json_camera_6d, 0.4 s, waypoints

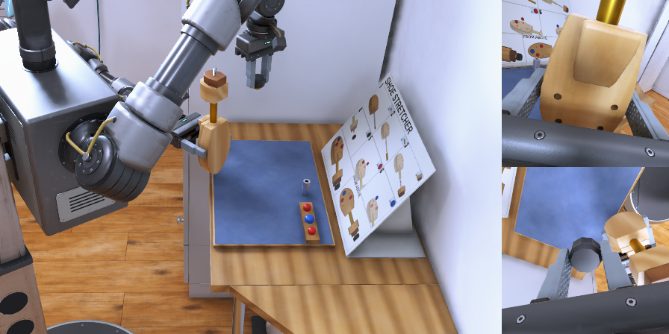R 16 -209 1498, -6 79 60, -76 36 -55, 34. L -92 -56 1595, 77 42 -47, -63 43 -65, 87. Base. Camera 1057, 6 -79 -61
{"right": {"position": [0.016, -0.209, 1.498], "rotation": [0.651, 0.488, -0.581, -0.757, 0.360, -0.545], "gripper": 0.034}, "left": {"position": [-0.092, -0.056, 1.595], "rotation": [0.071, -0.796, -0.601, -0.630, 0.432, -0.646], "gripper": 0.087}, "base": [0.000, 0.000, 0.000]}

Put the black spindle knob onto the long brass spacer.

{"right": {"position": [-0.051, -0.257, 1.448], "rotation": [0.980, 0.162, -0.116, -0.190, 0.581, -0.792], "gripper": 0.001}, "left": {"position": [-0.092, -0.057, 1.595], "rotation": [0.069, -0.796, -0.601, -0.629, 0.433, -0.646], "gripper": 0.078}, "base": [0.000, 0.000, 0.000]}
